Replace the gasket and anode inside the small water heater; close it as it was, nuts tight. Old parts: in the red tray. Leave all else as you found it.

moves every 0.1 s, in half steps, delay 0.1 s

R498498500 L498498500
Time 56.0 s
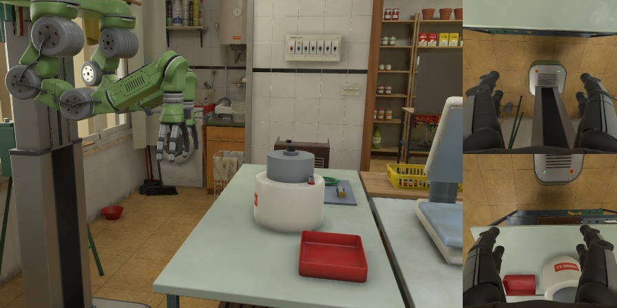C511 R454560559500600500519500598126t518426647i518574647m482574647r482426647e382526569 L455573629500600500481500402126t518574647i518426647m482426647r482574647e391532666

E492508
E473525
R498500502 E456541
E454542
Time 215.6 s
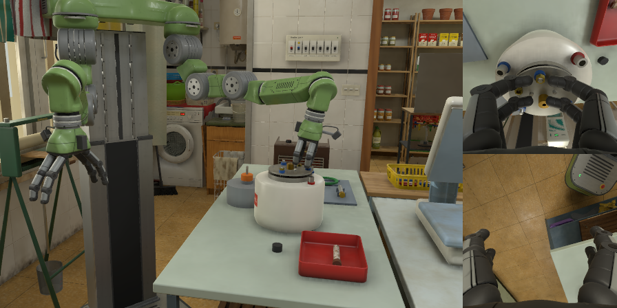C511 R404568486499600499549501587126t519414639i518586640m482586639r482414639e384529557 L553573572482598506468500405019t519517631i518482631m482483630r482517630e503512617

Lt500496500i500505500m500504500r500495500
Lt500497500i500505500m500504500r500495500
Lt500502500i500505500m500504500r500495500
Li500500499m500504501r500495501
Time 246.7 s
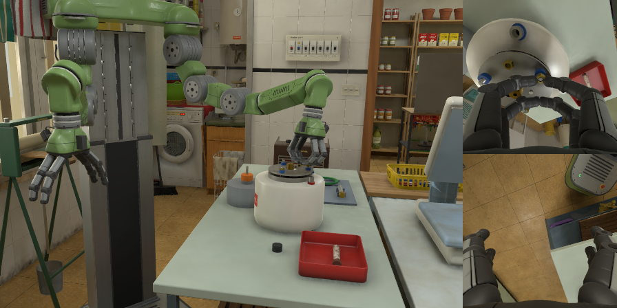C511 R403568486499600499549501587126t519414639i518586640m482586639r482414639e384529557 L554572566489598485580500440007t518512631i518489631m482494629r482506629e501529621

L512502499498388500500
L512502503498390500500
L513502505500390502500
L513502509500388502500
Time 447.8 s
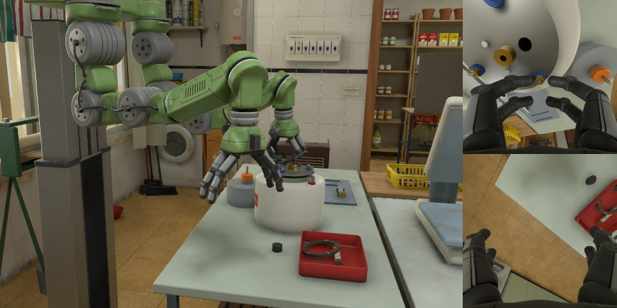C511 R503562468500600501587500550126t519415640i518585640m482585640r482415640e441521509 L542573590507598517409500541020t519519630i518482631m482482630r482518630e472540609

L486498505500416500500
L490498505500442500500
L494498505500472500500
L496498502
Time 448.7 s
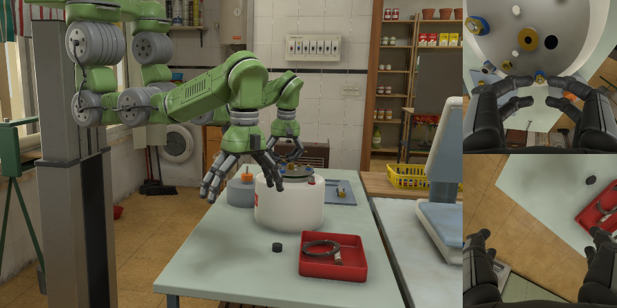C511 R503562468500600501587500550126t519415640i518585640m482585640r482415640e441521509 L540573590499598519400500497013t518514630i518485631m482485630r482515630e473534609

Lt500497500i500505500m500505500r500495500
Lt500502500i500505500m500505500r500495500
Li500500499
Li500499499m500505500r500495500
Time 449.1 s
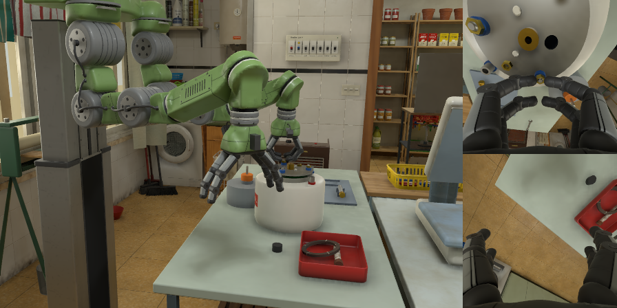C511 R503562468500600501587500550126t519415640i518585640m482585640r482415640e441521509 L540573590499598519400500497010t518514630i518488631m482490630r482510630e473533609

Lm500505500r500495500
Lt500499500i500501500m500502500r500498500
Lt500496499i500505498m500502498r500498498
Lt500494498i500508497m500505496r500495496
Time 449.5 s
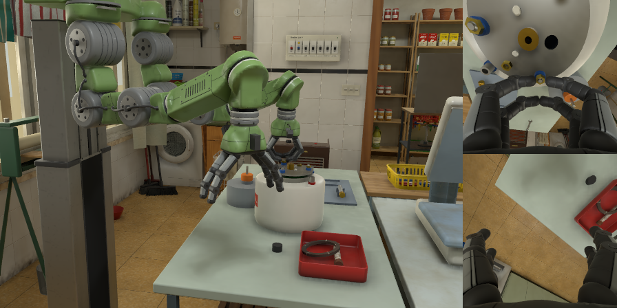C511 R503562468500600501587500550126t519415640i518585640m482585640r482415640e441521509 L540573590499598519400500497012t518515630i518487631m482493631r482507631e473534609

hold
Li500507497
Lm500505498r500495498
L498500502500510500500
Re502502500 L502500502500530500500e494496501
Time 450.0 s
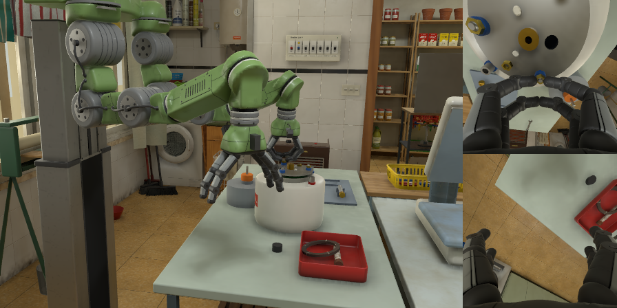C511 R503562468500600501587500550126t519415640i518585640m482585640r482415640e441521509 L540573590500598519400500500008t518512630i518488631m482494630r482506630e473534609

L504500502500558500500
L508500499500586500500
L510500497500604500500
L509500493500610500500
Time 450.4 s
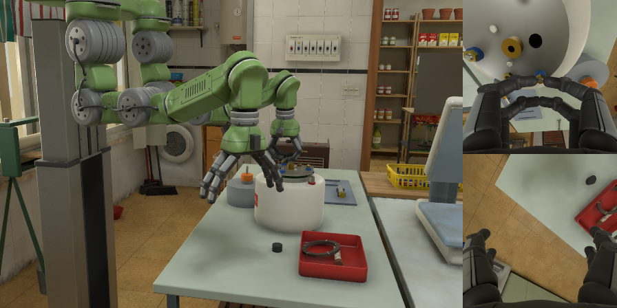C511 R503562468500600501587500550126t519415640i518585640m482585640r482415640e441521509 L542572590508598517411499545008t518512630i518488630m482494630r482506630e470534609

L507500491500610500500
L503500490500612500500
L501500490500612500500
L499500488500610500500
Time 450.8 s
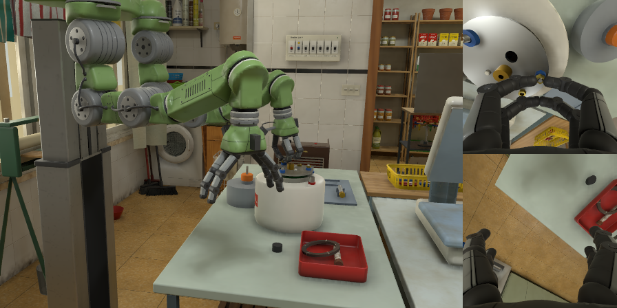C511 R503562468500600501587500550126t519415640i518585640m482585640r482415640e441521509 L544572587518598506472499596008t518512630i518488631m482494630r482506630e466536612

L495500488498610500500
L493500491498610500500
L491502491500610500500
L489502493500610498500
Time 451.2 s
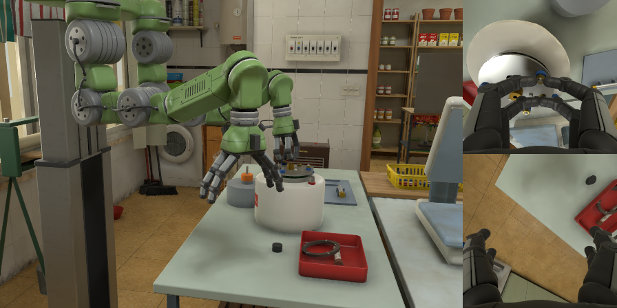C511 R503562468500600501587500550126t519415640i518585640m482585640r482415640e441521509 L544572583515598489559500581008t518512630i518488631m482494630r482506630e465535615

L487500495500612500500
L486500497500612500500
L484500500498610500500
L484500504498610500500
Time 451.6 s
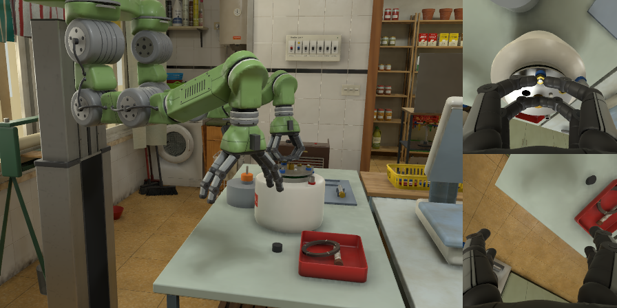C511 R503562468500600501587500550126t519415640i518585640m482585640r482415640e441521509 L540572581502598481599500513008t518512630i518489631m482494630r482506630e468530616

L484500506500610500500
L485500510500610500500
L485500512500612500500
L487500513500610500500
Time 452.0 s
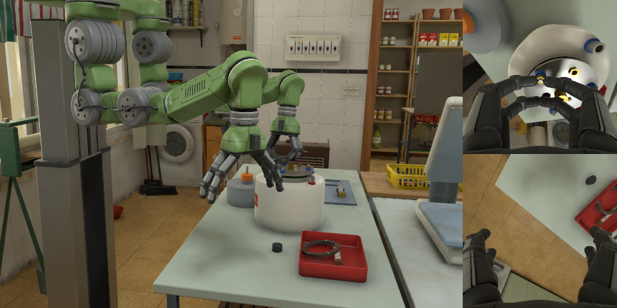C511 R503562468500600501587500550126t519415640i518585640m482585640r482415640e441521509 L537573582488598485577500436008t518512630i518489631m482494630r482506630e472522615

L489500515500610500500
L494500517500610500500e519480486
L496500517500612500500e515496484
L498500518500610500500e511498485
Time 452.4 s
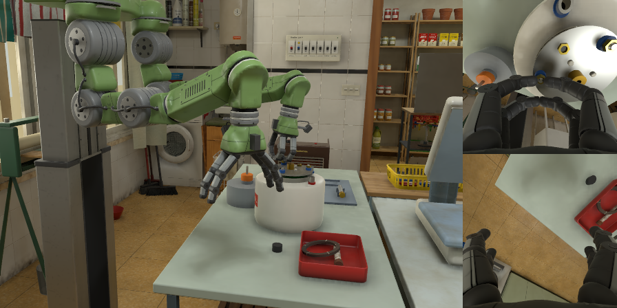C511 R503562468500600501587500550126t519415640i518585640m482585640r482415640e441521509 L535573586481598499506500400008t518513630i518489630m482494630r482506630e474516612

L500500516500602500500e505496487
L501500514500586500500e501498490
L501500510500560502500
L499500506500528500500
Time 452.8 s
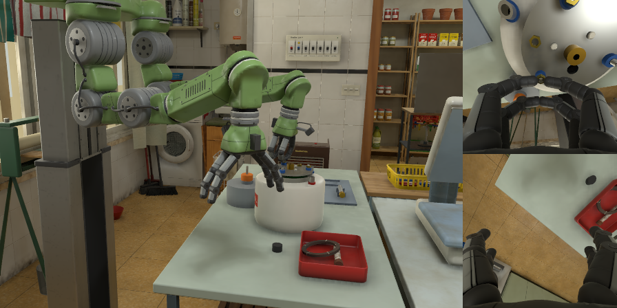C511 R503562468500600501587500550126t519415640i518585640m482585640r482415640e441521509 L536573588484598511447500415008t518513630i518489630m482494630r482506630e474515610

L498500504500508500500
L496500502
hold
hold
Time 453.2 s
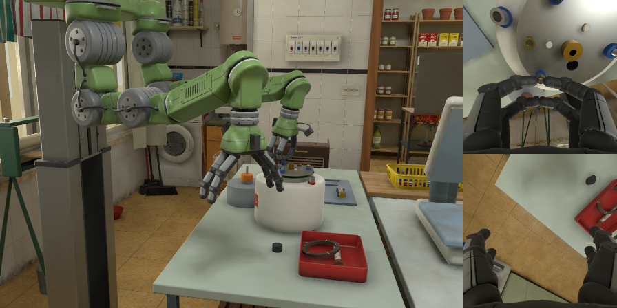C511 R503562468500600501587500550126t519415640i518585640m482585640r482415640e441521509 L536573588484598511444500417008t518513630i518489630m482494630r482506630e474515610

hold
hold
hold
Lt500497499i500505498m500504498r500496498
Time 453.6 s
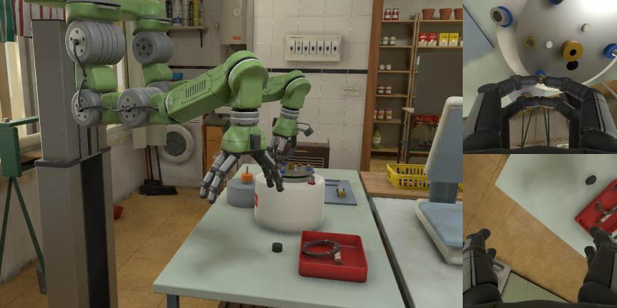C511 R503562468500600501587500550126t519415640i518585640m482585640r482415640e441521509 L536573588484598511444500417008t518513630i518489630m482494630r482506630e474515610

Lt500499499i500502499m500501499r500499499
Lt500501500i500499500m500499500r500501500
Lt500502500m500499500r500501500
Lt500503500i500498500m500498500r500502500
Lt500503500i500497500m500498500r500502500
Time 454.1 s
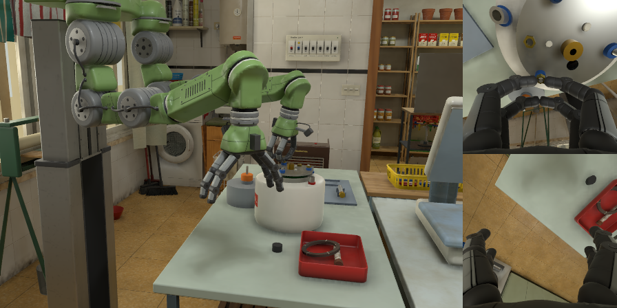C511 R503562468500600501587500550126t519415640i518585640m482585640r482415640e441521509 L536573589484598511444500417011t518514630i518488630m482492630r482508630e474515610

Lt500505500i500493500m500493500r500507500
Lm500491500r500509500
Lt500502500i500496500r500508500
hold
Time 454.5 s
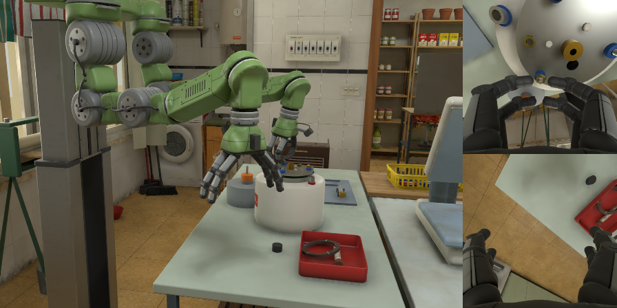C511 R503562468500600501587500550126t519415640i518585640m482585640r482415640e441521509 L536573588484598511444500417021t518519630i518482630m482485630r482515630e474515610

L498498502500496500500t500499501m500497501
L498498500500476500500
L496498496500450500500
L495500492500420498500
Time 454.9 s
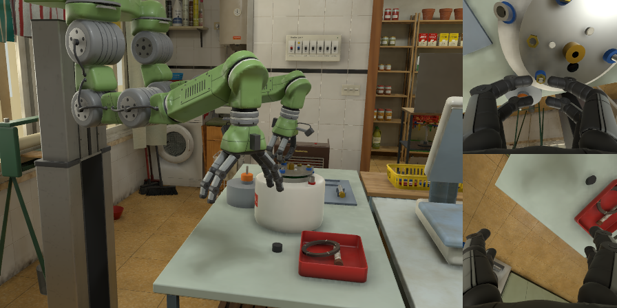C511 R503562468500600501587500550126t519415640i518585640m482585640r482415640e441521509 L536573588482598508460500408020t518518631i518482630m482482631r482517630e475516611

L495500488500398498500
L497500488498388500500e499524512
L501498488498386500500e493520515
L505498487500386500500
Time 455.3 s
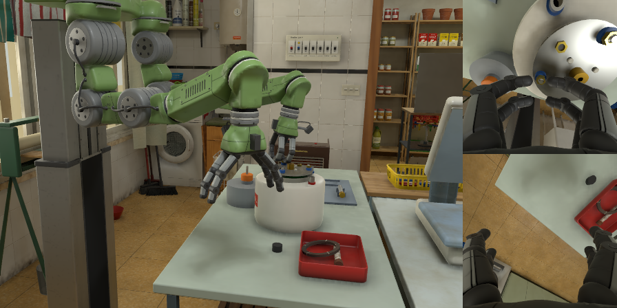C511 R503562468500600501587500550126t519415640i518585640m482585640r482415640e441521509 L536573584482598493537500407020t518518631i518482630m482482631r482517630e474522613

L507500489500384500500
L509498491500386500500
L510500495500386500500
L512498497500384500500
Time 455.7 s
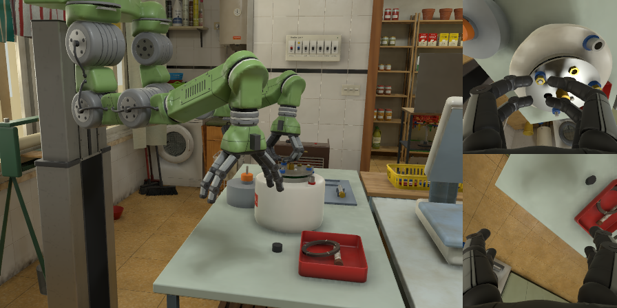C511 R503562468500600501587500550126t519415640i518585640m482585640r482415640e441521509 L538573582493598482594500466020t518518631i518482630m482482631r482517630e471532615

L514500501500384500500
L514498503500386500500
L513498507500386500500
L511498509500384500500
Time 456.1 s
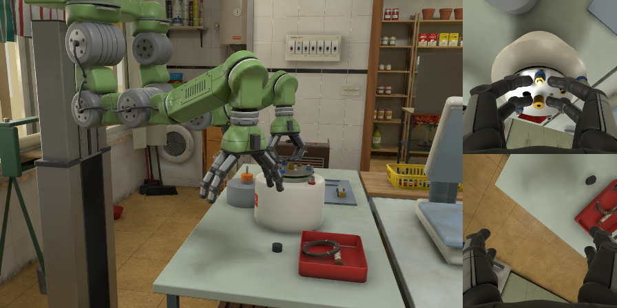C511 R503562468500600501587500550126t519415640i518585640m482585640r482415640e441521509 L542573582509598484588500548020t518518631i518482630m482482631r482517630e469541615

L509498511500384500500
L505498514500384500500
L504500516500384500500
L502500518500384500500
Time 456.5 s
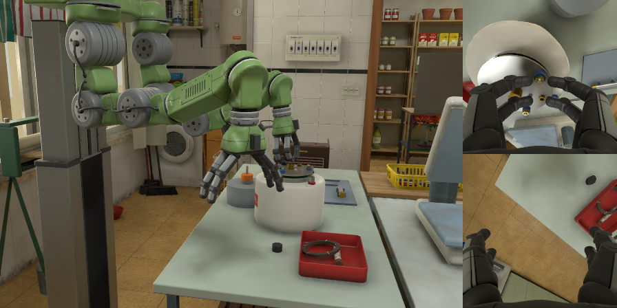C511 R503562468500600501587500550126t519415640i518585640m482585640r482415640e441521509 L544573585518598494532500595020t518518631i518482630m482482631r482517630e468544614

L498498516500388500500
L495498515500406498500
L495500511500426500500
L497498506500458500500
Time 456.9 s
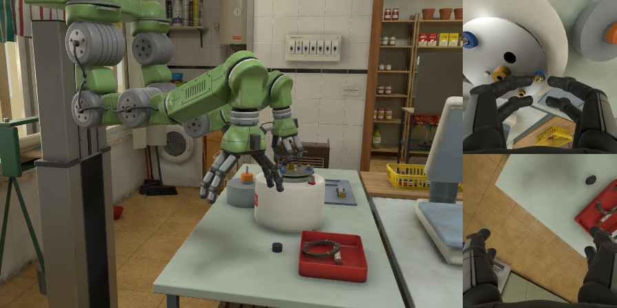C511 R503562468500600501587500550126t519415640i518585640m482585640r482415640e441521509 L544573588517598509453500588020t518518631i518482630m482482631r482517630e469545611

hold
L498498502500498500500
hold
Lt500497500i500502501m500503500r500498501
Lt500494500i500505501m500505500r500496501
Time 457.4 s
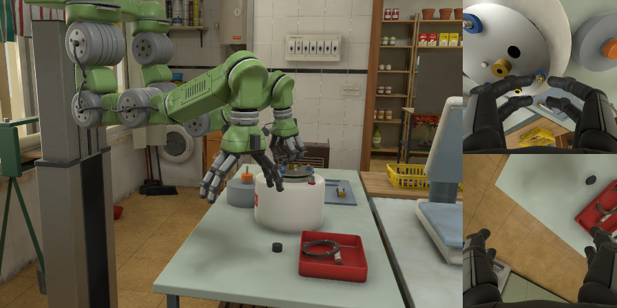C511 R503562468500600501587500550126t519415640i518585640m482585640r482415640e441521509 L544573588516598510447500585020t518518631i518482630m482482631r482517630e470544610

Li500505500m500505500r500495500
Lt500496500i500506500m500505500r500495500
Lt500497500i500506500m500505500r500495500
Lt500502500i500503500m500505500r500495500
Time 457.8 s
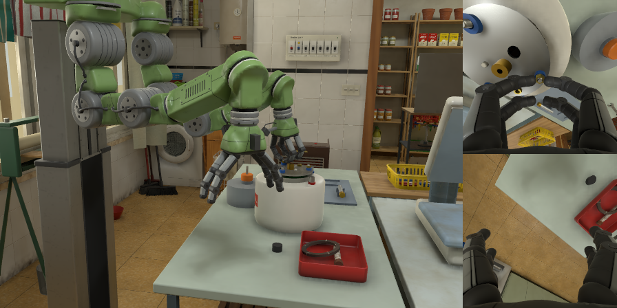C511 R503562468500600501587500550126t519415640i518585640m482585640r482415640e441521509 L544573588516598510447500585010t518512631i518487631m482487631r482512631e470544610

Li500500499m500505500r500495500
Lm500505500r500495500
Lt500499499i500503498m500501499r500499499
Lt500496498i500507497m500503497r500497497
Lt500495498i500508497m500504497r500496497
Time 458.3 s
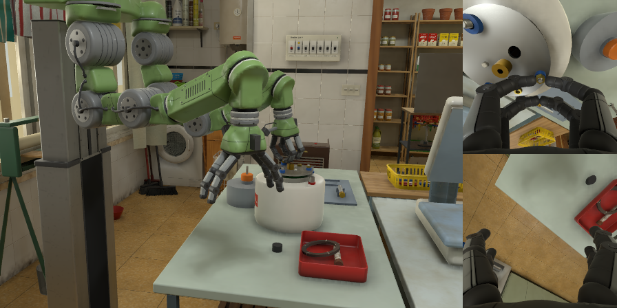C511 R503562468500600501587500550126t519415640i518585640m482585640r482415640e441521509 L544573588516598510447500585009t518512630i518488631m482493630r482507630e470544610

hold
L496500502500504500500
L498500500500524500500i500508496m500504498
L500500498500548500500r500496498
L499500494500576500500
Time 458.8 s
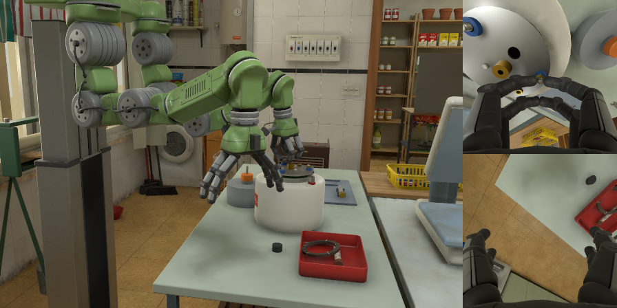C511 R503562468500600501587500550126t519415640i518585640m482585640r482415640e441521509 L544573588517598508458500591008t518512630i518488631m482494630r482506629e469544611

L499500490500598500500
L497500490500610500500
L493500491500612500500
L491500491500610500500
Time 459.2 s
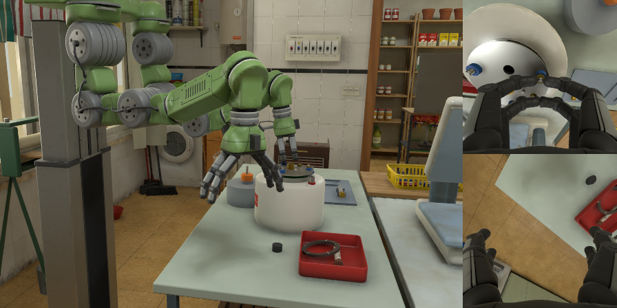C511 R503562468500600501587500550126t519415640i518585640m482585640r482415640e441521509 L544573584518598495527500596008t518512630i518488631m482494630r482506629e468544613

L489500493498612500500
L487500495498612500500
L486500497500612498500
L484500500500610498500
